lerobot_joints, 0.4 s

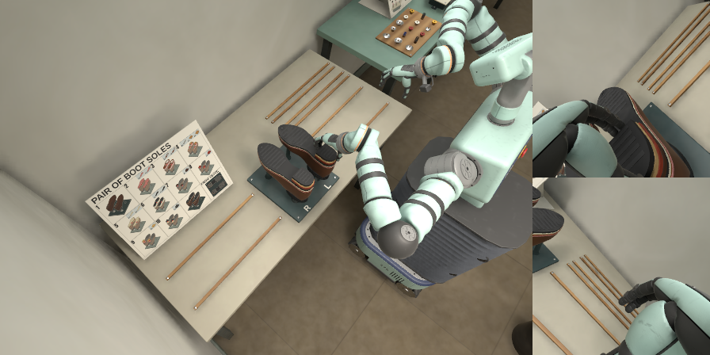R joints 130 34 -65 112 132 -128 151, 390 62 321, 0 0 -100, 100 2 0, 71, tips 12 -3 104, 18 81 105, 3 81 105. L joints 138 118 -115 139 97 -75 73, 429 334 214, 0 0 -100, -100 0 0, 64, tips 13 -1 104, 18 -78 105, 4 -78 106. Torso joints 157. Base. Camera 170 917 1158, 32 -35 -88, -74 -67 -1
{"right_j1.pos": 130.2, "right_j2.pos": 34.0, "right_j3.pos": -65.5, "right_j4.pos": 112.5, "right_j5.pos": 132.0, "right_j6.pos": -128.1, "right_j7.pos": 150.7, "right_grip.pos": 88, "right_thumb_x.pos": 12.5, "right_thumb_y.pos": -2.6, "right_thumb_z.pos": 104.4, "right_index_x.pos": 17.9, "right_index_y.pos": 81.0, "right_index_z.pos": 105.3, "right_middle_x.pos": 3.2, "right_middle_y.pos": 80.8, "right_middle_z.pos": 105.4, "left_j1.pos": 138.2, "left_j2.pos": 117.7, "left_j3.pos": -115.3, "left_j4.pos": 138.7, "left_j5.pos": 97.4, "left_j6.pos": -75.4, "left_j7.pos": 73.3, "left_grip.pos": 80, "left_thumb_x.pos": 13.5, "left_thumb_y.pos": -0.9, "left_thumb_z.pos": 104.3, "left_index_x.pos": 18.0, "left_index_y.pos": -77.6, "left_index_z.pos": 105.5, "left_middle_x.pos": 3.6, "left_middle_y.pos": -77.6, "left_middle_z.pos": 105.5, "t1.pos": 156.7, "forward.pos": 0.0, "left.pos": 0.0, "turn_left.pos": 0.0}

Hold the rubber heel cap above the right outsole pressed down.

{"right_j1.pos": 130.2, "right_j2.pos": 34.0, "right_j3.pos": -65.5, "right_j4.pos": 112.5, "right_j5.pos": 132.0, "right_j6.pos": -128.1, "right_j7.pos": 150.7, "right_grip.pos": 88, "right_thumb_x.pos": 12.6, "right_thumb_y.pos": -2.7, "right_thumb_z.pos": 104.5, "right_index_x.pos": 17.8, "right_index_y.pos": 80.4, "right_index_z.pos": 105.3, "right_middle_x.pos": 3.3, "right_middle_y.pos": 80.6, "right_middle_z.pos": 105.4, "left_j1.pos": 138.4, "left_j2.pos": 117.7, "left_j3.pos": -114.9, "left_j4.pos": 138.6, "left_j5.pos": 98.1, "left_j6.pos": -75.8, "left_j7.pos": 73.3, "left_grip.pos": 87, "left_thumb_x.pos": 12.5, "left_thumb_y.pos": 2.1, "left_thumb_z.pos": 104.3, "left_index_x.pos": 17.9, "left_index_y.pos": -81.0, "left_index_z.pos": 105.4, "left_middle_x.pos": 3.6, "left_middle_y.pos": -81.0, "left_middle_z.pos": 105.5, "t1.pos": 156.6, "forward.pos": 0.0, "left.pos": 0.0, "turn_left.pos": 0.0}
